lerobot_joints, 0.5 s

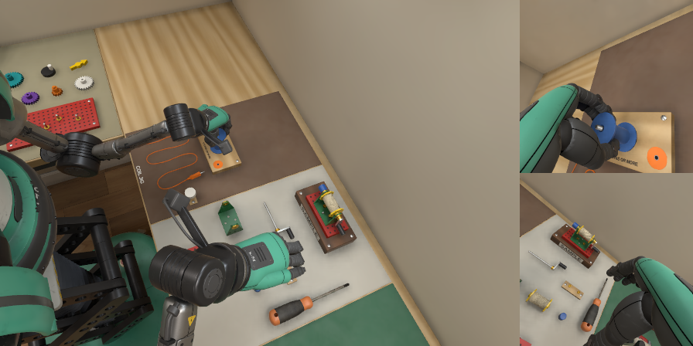R joints 42 73 -12 136 68 -92 47, 422 -262 229, 0 0 -100, 100 0 0, 96, tips 15 -12 123, 21 106 124, 4 106 125, -13 107 122, -28 104 102. L joints 27 0 -28 111 -29 -107 44, 503 122 58, 1 10 -99, -85 -52 -6, 19, tips 15 -28 123, 24 -63 125, 6 -61 124, -10 -43 56, -22 -42 51. Torso joints 238. Base. Camera 331 -373 785, 27 42 -87, 89 -45 6
{"right_j1.pos": 42.2, "right_j2.pos": 72.8, "right_j3.pos": -12.2, "right_j4.pos": 135.9, "right_j5.pos": 67.8, "right_j6.pos": -92.5, "right_j7.pos": 46.9, "right_grip.pos": 100, "right_thumb_x.pos": 14.9, "right_thumb_y.pos": -12.0, "right_thumb_z.pos": 123.1, "right_index_x.pos": 21.1, "right_index_y.pos": 105.6, "right_index_z.pos": 124.2, "right_middle_x.pos": 3.9, "right_middle_y.pos": 106.3, "right_middle_z.pos": 125.3, "right_ring_x.pos": -12.6, "right_ring_y.pos": 106.7, "right_ring_z.pos": 121.6, "right_little_x.pos": -28.2, "right_little_y.pos": 104.3, "right_little_z.pos": 102.2, "left_j1.pos": 27.0, "left_j2.pos": 0.0, "left_j3.pos": -27.7, "left_j4.pos": 111.2, "left_j5.pos": -28.9, "left_j6.pos": -107.0, "left_j7.pos": 43.6, "left_grip.pos": 20, "left_thumb_x.pos": 14.8, "left_thumb_y.pos": -28.1, "left_thumb_z.pos": 123.4, "left_index_x.pos": 24.0, "left_index_y.pos": -63.1, "left_index_z.pos": 125.0, "left_middle_x.pos": 6.0, "left_middle_y.pos": -60.6, "left_middle_z.pos": 124.2, "left_ring_x.pos": -10.0, "left_ring_y.pos": -43.1, "left_ring_z.pos": 55.7, "left_little_x.pos": -21.9, "left_little_y.pos": -41.9, "left_little_z.pos": 51.0, "t1.pos": 238.3, "forward.pos": 0.0, "left.pos": 0.0, "turn_left.pos": 0.0}

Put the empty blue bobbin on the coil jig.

{"right_j1.pos": 42.1, "right_j2.pos": 72.9, "right_j3.pos": -12.2, "right_j4.pos": 135.9, "right_j5.pos": 67.8, "right_j6.pos": -92.4, "right_j7.pos": 46.9, "right_grip.pos": 100, "right_thumb_x.pos": 14.9, "right_thumb_y.pos": -12.0, "right_thumb_z.pos": 123.1, "right_index_x.pos": 21.1, "right_index_y.pos": 105.6, "right_index_z.pos": 124.2, "right_middle_x.pos": 3.9, "right_middle_y.pos": 106.3, "right_middle_z.pos": 125.3, "right_ring_x.pos": -12.6, "right_ring_y.pos": 106.7, "right_ring_z.pos": 121.6, "right_little_x.pos": -28.2, "right_little_y.pos": 104.3, "right_little_z.pos": 102.2, "left_j1.pos": 27.1, "left_j2.pos": -0.2, "left_j3.pos": -27.8, "left_j4.pos": 111.0, "left_j5.pos": -29.0, "left_j6.pos": -107.0, "left_j7.pos": 43.6, "left_grip.pos": 22, "left_thumb_x.pos": 15.0, "left_thumb_y.pos": -26.6, "left_thumb_z.pos": 123.7, "left_index_x.pos": 23.4, "left_index_y.pos": -64.5, "left_index_z.pos": 125.3, "left_middle_x.pos": 6.0, "left_middle_y.pos": -61.6, "left_middle_z.pos": 124.2, "left_ring_x.pos": -10.2, "left_ring_y.pos": -43.4, "left_ring_z.pos": 55.6, "left_little_x.pos": -21.5, "left_little_y.pos": -41.9, "left_little_z.pos": 51.0, "t1.pos": 238.2, "forward.pos": -0.2, "left.pos": 0.0, "turn_left.pos": 0.0}
